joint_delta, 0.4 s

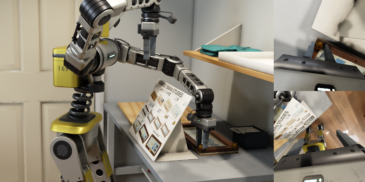R joints 147 43 -106 114 -44 97 -113, 303 -157 435, 0 0 -100, 0 -100 0, 110. L joints 79 6 -102 61 -94 73 -82, 508 16 48, 0 0 -100, -65 76 0, 32. Torso joints 451. Base. Camera 577 -1622 600, -21 96 -20, 98 22 3

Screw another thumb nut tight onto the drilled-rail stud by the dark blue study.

L494501511499492506930505 B500500500
